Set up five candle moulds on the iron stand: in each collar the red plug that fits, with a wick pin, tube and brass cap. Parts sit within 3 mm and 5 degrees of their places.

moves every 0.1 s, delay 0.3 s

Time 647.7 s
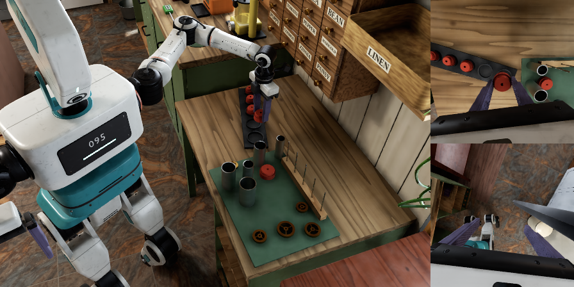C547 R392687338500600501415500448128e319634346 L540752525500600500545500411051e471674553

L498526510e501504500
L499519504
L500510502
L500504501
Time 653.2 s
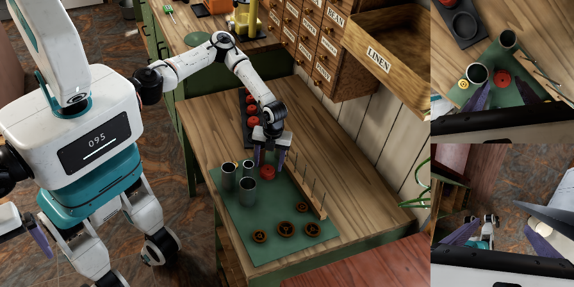C547 R392687338500600501415500448128e319634346 L544770474500600500596500471073e503679532

L500517501
L500519500
L500515500
L500508500
L500502500
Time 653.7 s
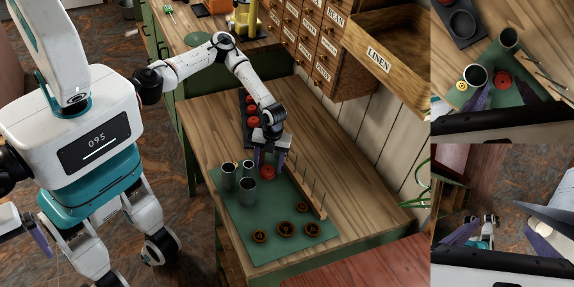C547 R392687338500600501415500448128e319634346 L544774474500600500596500471073e504680531

hold
hold
L500500500500500500478
hold
hold
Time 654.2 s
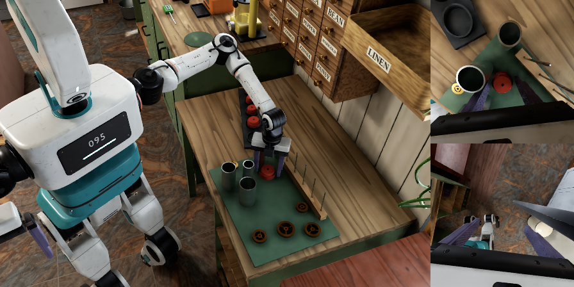C547 R392687338500600501415500447128e319634346 L544778474500600500596500471073e505680530

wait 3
L500499500
L500492500500500500492
L500482500
L500473499
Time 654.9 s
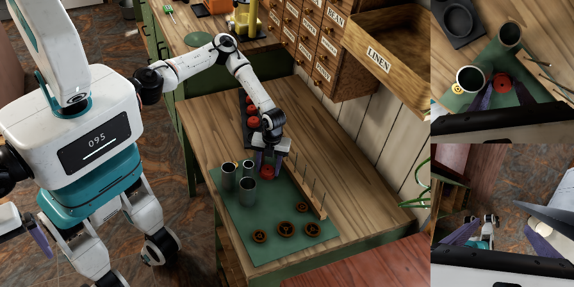C547 R392687338500600500415500447128e319634346 L544778474500600500596500471058e505680530

L500468499
L500471500
L500479500
L500489500
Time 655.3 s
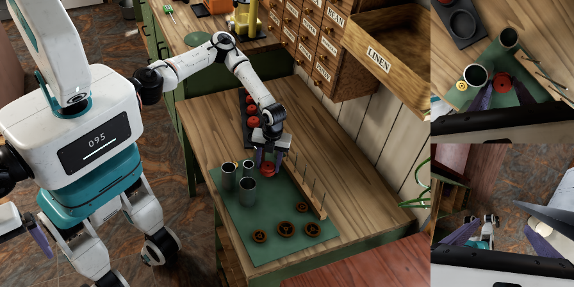C547 R392687338500600500415500448128e319634346 L544771474500600500596500471057e503679532

hold
hold
hold
L500491500
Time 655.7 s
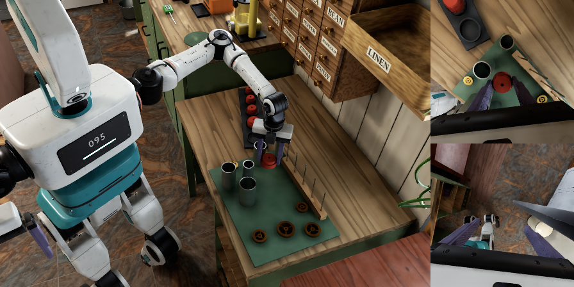C547 R392687338500600500415500448128e319634346 L544762474500600500596500471057e502678534

L500482500
L500474500e497501504
L499471502e497501504
L498475511e492499508
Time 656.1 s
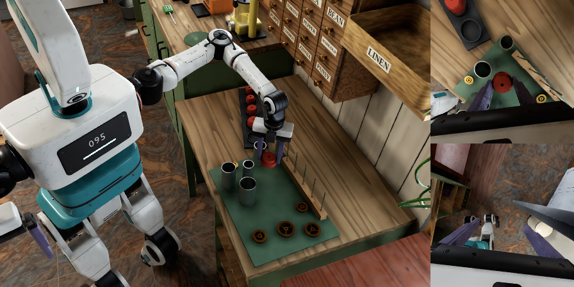C547 R392687338500600500415500448128e319634346 L544759474500600500596500471057e501678534

L496484523e485498514
L494493535e476499521
L492499544
L491503548
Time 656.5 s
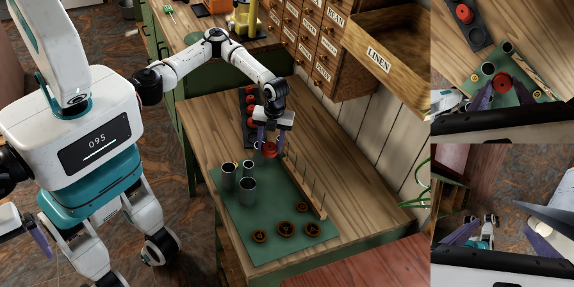C547 R392687338500600501415500448128e319634346 L543748477500600500596500471057e499678536

L491506549
L492510549
L492516547e471498513
L493525540e478499509
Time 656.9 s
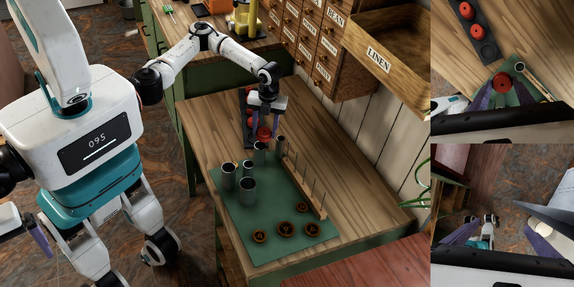C547 R392687338500600501415500448128e319634346 L540748496500600500596500471057e486677545

L495532531e487501505
L496532520e495502502
L498529510
L500522504
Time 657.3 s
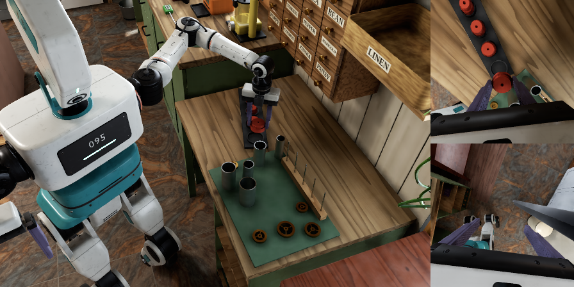C547 R392686338500600501415500447128e319634346 L537757515500600500596500471057e474675551

L499515501
L499507501
hold
hold
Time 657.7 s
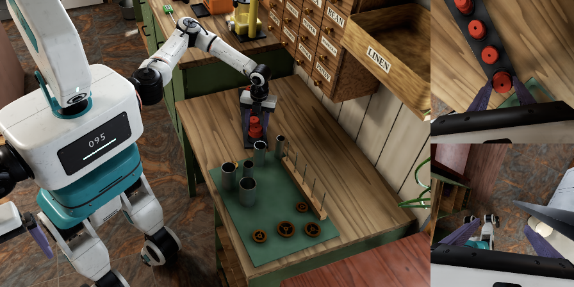C547 R392687338500600500415500448128e319634346 L537769519500600500596501470057e474676552

hold
L501505500
L501510500500499500500
L501511500500496500500
L501509500500493499500
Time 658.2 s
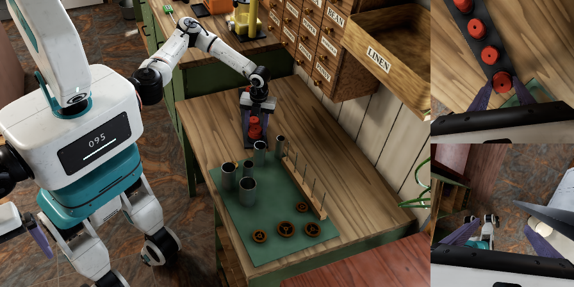C547 R392687338500600501415500448128e319634346 L537770519500600500596500471057e474676551

L500509500500491499500
L500509500500491500500
L500506500
hold
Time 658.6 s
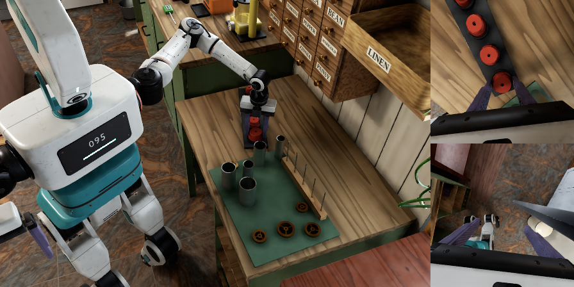C547 R392687338500600501415500448128e319634346 L537774519500600500597500476057e476676551

hold
L500502500500500500516
hold
hold
hold
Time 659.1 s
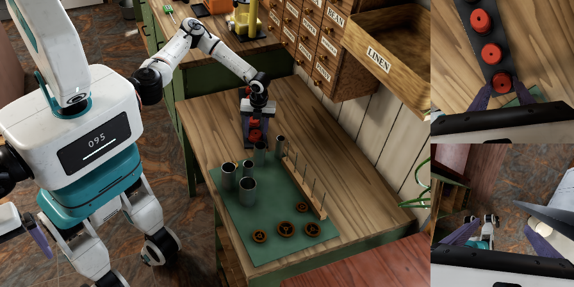C547 R392687338500600501415500448128e319634346 L537776519500600500599500484057e477676550

hold
hold
L500491499500500500494e495502502
L500480499
L501468499500501500500
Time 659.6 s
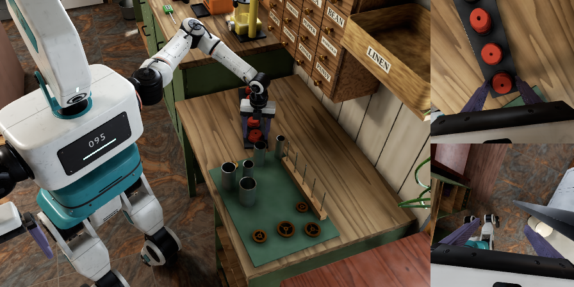C547 R392687338500600501415500448128e319634346 L537777519500600500599500484073e477676550

L503460497500502500500
L506456491500505500500e499498500
L510455485500509501500e506501498
L516460479500513501500e518502493
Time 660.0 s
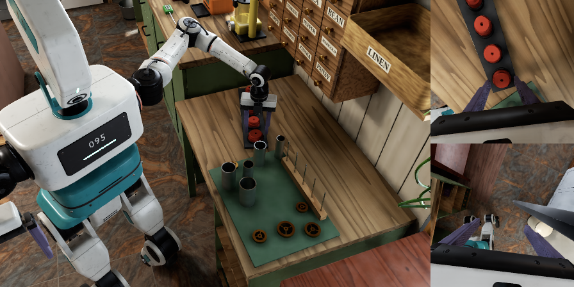C547 R392687338500600500415500448128e319634346 L537766519501600500599500483067e474676551

L521469474500516501500e527504489
L523481470500518501500
L523490469500518500500
L522497470500518500500
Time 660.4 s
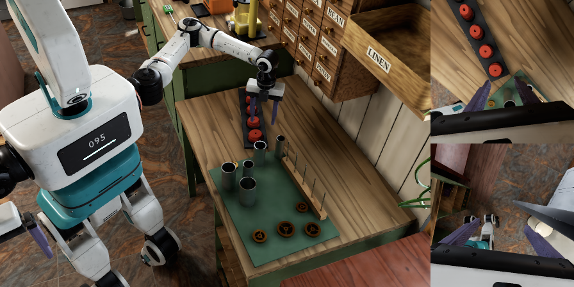C547 R392687338500600500415500448128e319634346 L543748512500600500595500468067e476676551

L523499471500518500500
L523500471500518500500
L521500473500517499500
L518500476500514499500
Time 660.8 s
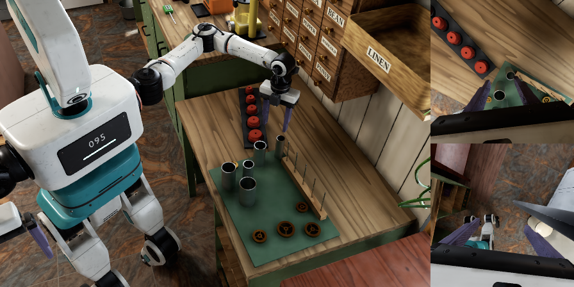C547 R392687338500600500415500448128e319634346 L552744498499600500583500444067e490677543

L515500481500511499500
L511501486500509499500
L507500491500506500500
hold
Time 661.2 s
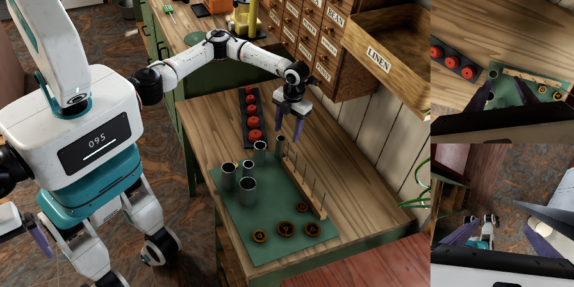C547 R392687338500600500415500447128e319634346 L561744487500600500567501426067e501678534

L501500499
hold
hold
L500500500500500500460
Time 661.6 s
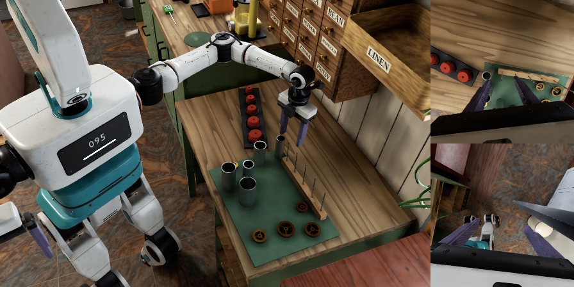C547 R392687338500600500415500447128e319634346 L563744484500600500562501421067e505678530

L500500500500500500460
L500500500500500500460
L500500500500500500460
L500500500500500500480
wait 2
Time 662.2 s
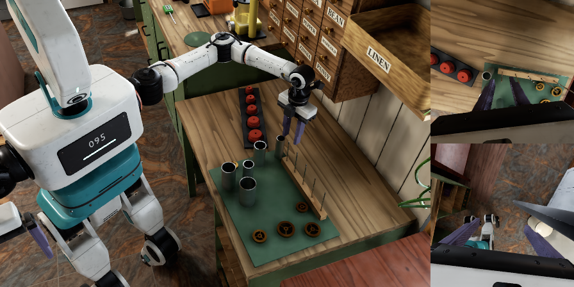C547 R392687338500600501415500448128e319634346 L563744484500600500562500421031e505678530

hold
L500505500
L500514500
L500524500
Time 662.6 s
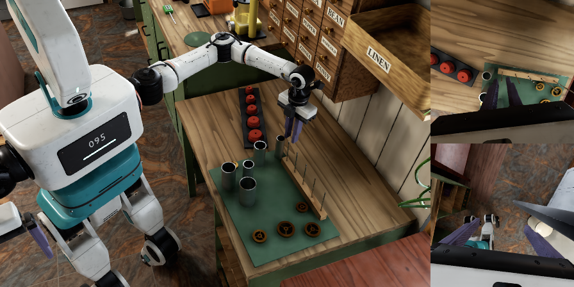C547 R392687338500600501415500448128e319634346 L563744484500600500562500421022e505678530

L500533500
L500537500
L500535500
L500528501500500499500
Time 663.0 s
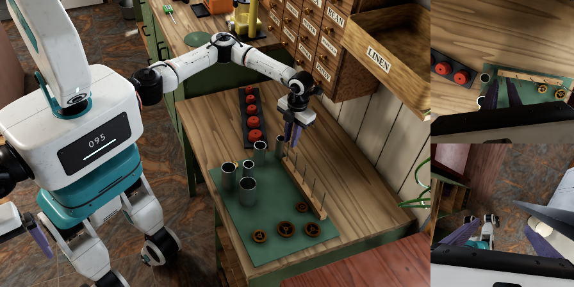C547 R392687338500600500415500448128e319634346 L563752484499600501562501421022e505679530

L500520501
L500511500
hold
hold
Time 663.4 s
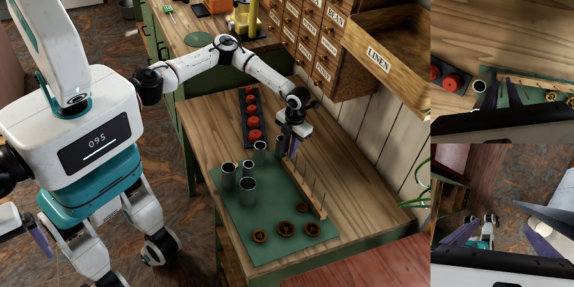C547 R392687338500600500415500447128e319634346 L563766484500600501562501421022e506680529

hold
hold
L500500500500500500478
hold
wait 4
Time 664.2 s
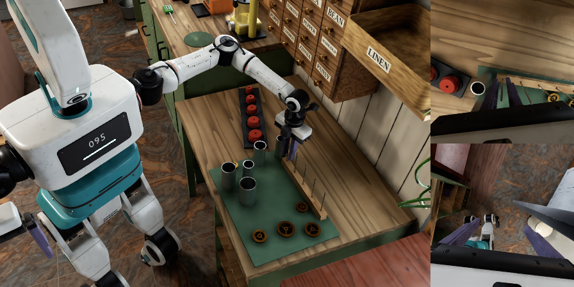C547 R392687338500600501415500448128e319634346 L563768484500600501562500421022e506681528

L500499500
L500492499
L500482499
L500473500
L500468501
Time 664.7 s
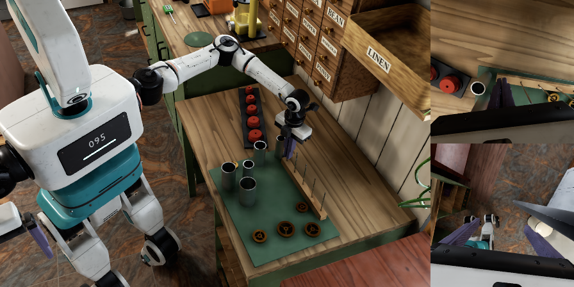C547 R392687338500600500415500448128e319634346 L563768484500600501562500421003e506681528

L500472500
L500480500
L500489500
hold
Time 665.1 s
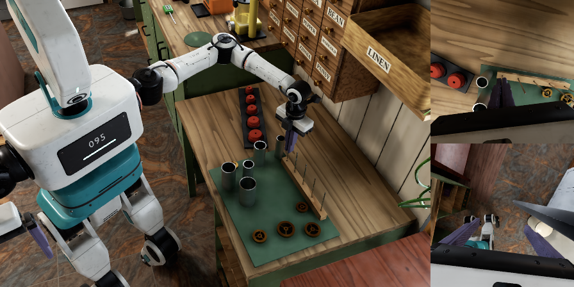C547 R392687338500600500415500448128e319634346 L563757484501600500562500421003e505679530

hold
hold
L500492501
L499482503
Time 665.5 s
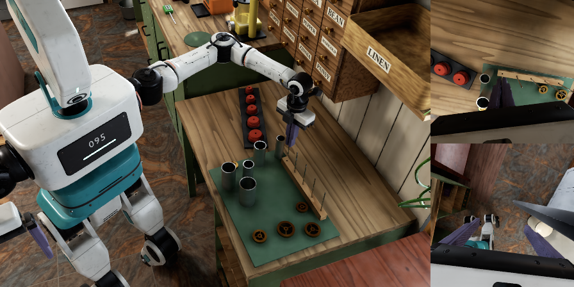C547 R392687338500600500415500448128e319634346 L563751484500600501562500421003e505679530

L497473510500499500500
L495470519500498500500
L492474531500496500500
L489481541500495501500e479500520
